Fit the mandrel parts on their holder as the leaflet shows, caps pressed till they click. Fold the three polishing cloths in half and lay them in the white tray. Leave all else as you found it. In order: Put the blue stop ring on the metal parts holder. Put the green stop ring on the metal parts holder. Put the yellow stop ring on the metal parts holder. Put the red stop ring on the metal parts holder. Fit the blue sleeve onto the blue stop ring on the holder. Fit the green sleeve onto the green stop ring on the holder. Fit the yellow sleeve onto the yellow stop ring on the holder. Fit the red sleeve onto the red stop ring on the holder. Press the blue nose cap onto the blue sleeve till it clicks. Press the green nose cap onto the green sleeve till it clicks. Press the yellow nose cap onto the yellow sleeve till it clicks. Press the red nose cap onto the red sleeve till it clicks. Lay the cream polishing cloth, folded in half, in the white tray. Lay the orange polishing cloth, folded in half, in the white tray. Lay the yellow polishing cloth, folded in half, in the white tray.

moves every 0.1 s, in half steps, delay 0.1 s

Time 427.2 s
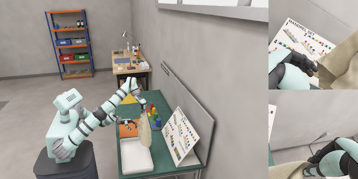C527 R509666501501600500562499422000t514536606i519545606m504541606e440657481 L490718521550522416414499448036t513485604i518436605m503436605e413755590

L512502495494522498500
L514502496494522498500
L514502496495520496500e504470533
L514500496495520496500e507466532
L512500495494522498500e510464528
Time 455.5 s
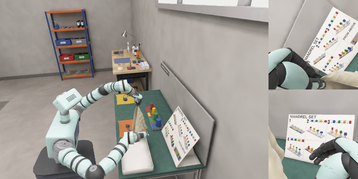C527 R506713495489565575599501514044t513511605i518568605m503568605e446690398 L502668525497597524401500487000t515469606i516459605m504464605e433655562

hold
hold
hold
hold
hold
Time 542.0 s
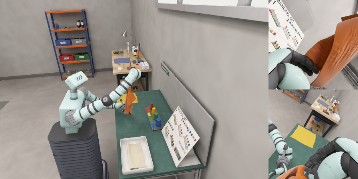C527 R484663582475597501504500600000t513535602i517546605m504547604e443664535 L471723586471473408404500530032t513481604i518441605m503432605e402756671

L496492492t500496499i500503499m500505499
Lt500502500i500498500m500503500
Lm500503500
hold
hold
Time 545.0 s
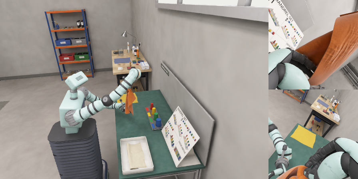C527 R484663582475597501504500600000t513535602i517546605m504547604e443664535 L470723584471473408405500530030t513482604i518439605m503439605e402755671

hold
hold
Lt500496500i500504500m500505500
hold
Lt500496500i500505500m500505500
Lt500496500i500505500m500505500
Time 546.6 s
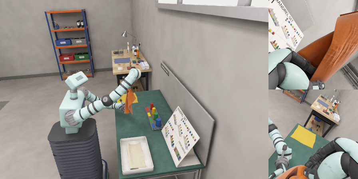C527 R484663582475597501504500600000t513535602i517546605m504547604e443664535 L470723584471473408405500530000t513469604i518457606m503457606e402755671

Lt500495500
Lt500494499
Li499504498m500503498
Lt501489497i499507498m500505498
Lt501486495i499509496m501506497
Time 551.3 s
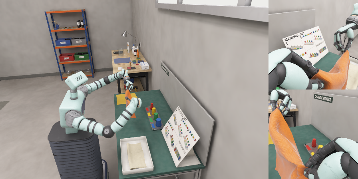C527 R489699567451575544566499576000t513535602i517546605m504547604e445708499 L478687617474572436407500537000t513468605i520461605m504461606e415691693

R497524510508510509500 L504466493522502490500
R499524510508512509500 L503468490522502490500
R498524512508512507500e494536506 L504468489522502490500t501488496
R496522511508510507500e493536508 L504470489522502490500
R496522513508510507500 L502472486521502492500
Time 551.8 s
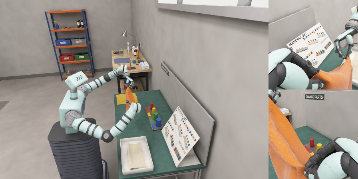C527 R490706570450567554573499568000t513535602i517546605m504547604e443717498 L480679615480586453408500539000t513468605i520461605m504461606e418680687

R497522516506510506500 L503474484520502492500
R496520518507510504500 L502474480520504490500
R496520518509510505500 L504476476522504490500
R496520518508510507500 L503478472520504490500
R496520518506508506500 L503480472520504490500
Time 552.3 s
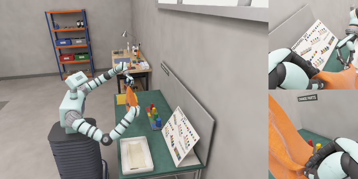C527 R490713575452560564579499561000t513535602i517546605m504547604e440726499 L482673610486595472409500542000t513468605i520461605m504461606e421671678

R497518516507508504500 L502484475518502489500
R498514514505508504500 L500486479515502492500
R496510511503506503500 L501488484513502494500
R495506509503504503500 L499490489508502494500
L498494493
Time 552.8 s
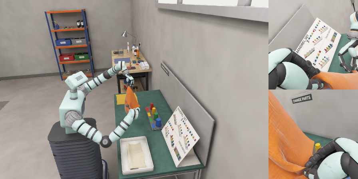C527 R489717579454555570583500555000t513535602i517546605m504547604e438732500 L483670605493599486411500545000t513468605i520461605m504461606e423665669

hold
hold
hold
hold
hold
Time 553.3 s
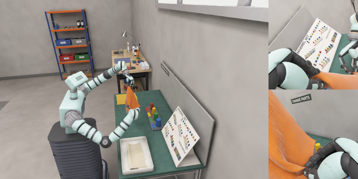C527 R489718579454554570584500555000t513535602i517546605m504547604e438733500 L484670604494599487411500545000t513468605i520461605m504461606e423665668

hold
R499496502 L495498503
R501496504
hold
L497496501
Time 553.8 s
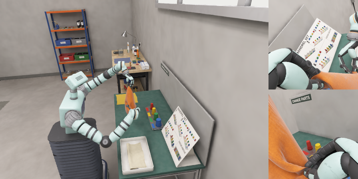C527 R490718580454554570583500555000t513535602i517546605m504547604e438732500 L483670604494599487411500545000t513468605i520461605m504461606e423665668

hold
hold
hold
hold
hold
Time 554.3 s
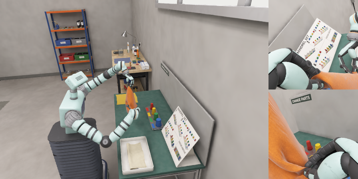C527 R490718580454554570584500555000t513535602i517546605m504547604e438732500 L483670604494599487411500545000t513468605i520461605m504461606e423665668

hold
hold
hold
hold
Rt500502499i500498499m500502500
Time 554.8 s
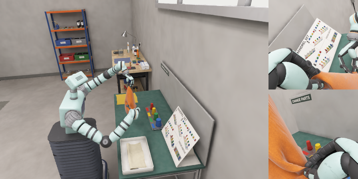C527 R490718580454554570584500555000t513535602i517546605m504547604e438732500 L483670604494599487411500545000t513468605i520461605m504461606e423665668

Rt500488502i500512501m500513501
Rt499478502i500521501m500516501
Rt500477502i500521501m500517501
Ri500513500m500511501
Rt500493500m500506500
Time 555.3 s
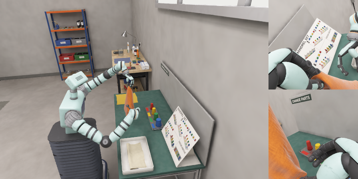C527 R490718580454554570584500555037t513515605i518565606m504564605e438732500 L483670604494599487411500545000t513468605i520461605m504461606e423665668

hold
hold
hold
hold
hold
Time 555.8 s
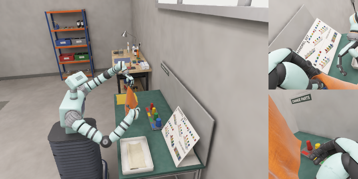C527 R490718580454554570584500555044t513511605i518568606m504567605e438732500 L483670604494599487411500545000t513468605i520461605m504461606e423665668

hold
hold
hold
hold
hold
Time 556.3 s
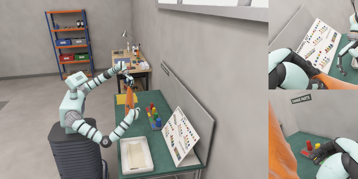C527 R490718580454554570584500555044t513511605i518568606m504567605e438732500 L483670604494599487411500545000t513468605i520461605m504461606e423665668

hold
hold
hold
R499496497502500501500
R502496492504500501500
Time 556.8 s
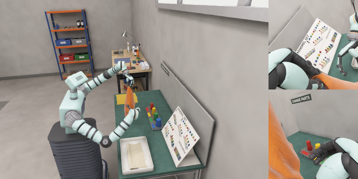C527 R490718580454554570584500555044t513511605i518568606m504567605e438732500 L483670604494599487411500545000t513468605i520461605m504461606e423665668

R504498489505500504500
R507498485507500504500
R510496482509500505500
R510496482508500507500
R507496483508500507500
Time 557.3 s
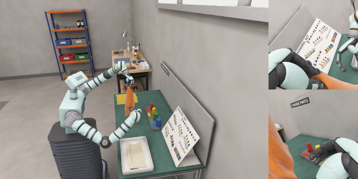C527 R492717576452547574583500555044t513511605i518568606m504567605e437733500 L483670604494599487411500545000t513468605i520461605m504461606e423665668

R507496485507500504500
R506496489505500504500
R502496494
R499498497502500501500
hold
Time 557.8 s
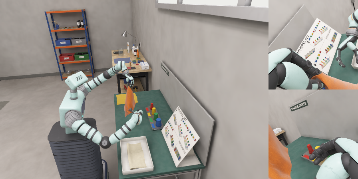C527 R494717573450541576583500555044t513511605i518568606m504567605e437733500 L483670604494599487411500545000t513468605i520461605m504461606e423665668

hold
hold
hold
hold
hold
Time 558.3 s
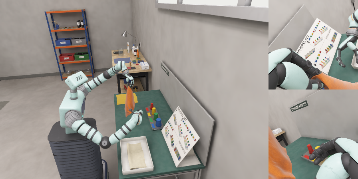C527 R494717572450541576583500555044t513511605i518568606m504567605e437734499 L483670604494599487411500545000t513468605i520461605m504461606e423665668

hold
hold
hold
hold
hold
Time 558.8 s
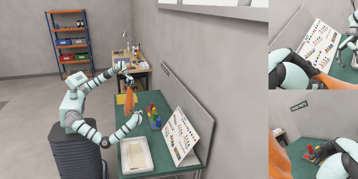C527 R494717572450541576583500555044t513511605i518568606m504567605e437734499 L483670604494599487411500545000t513468605i520461605m504461606e423665668

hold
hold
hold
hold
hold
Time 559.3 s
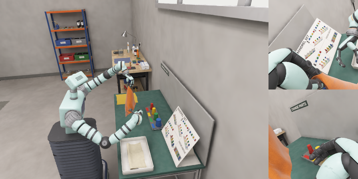C527 R494717572450541576583500555044t513511605i518568606m504567605e437734499 L483670604494599487411500545000t513468605i520461605m504461606e423665668

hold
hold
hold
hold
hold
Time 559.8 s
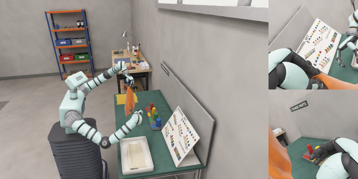C527 R494717572450541576583500555044t513511605i518568606m504567605e437734499 L483670604494599487411500545000t513468605i520461605m504461606e423665668

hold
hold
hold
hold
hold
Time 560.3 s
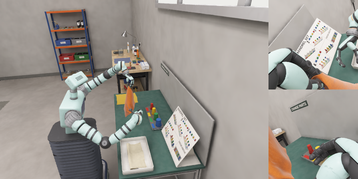C527 R494717572450541576583500555044t513511605i518568606m504567605e437734499 L483670604494599487411500545000t513468605i520461605m504461606e423665668

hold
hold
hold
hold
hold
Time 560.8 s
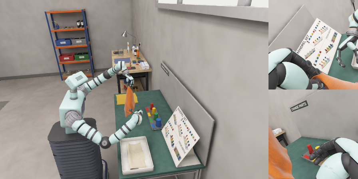C527 R494717572450541576583500555044t513511605i518568606m504567605e437734499 L483670604494599487411500545000t513468605i520461605m504461606e423665668

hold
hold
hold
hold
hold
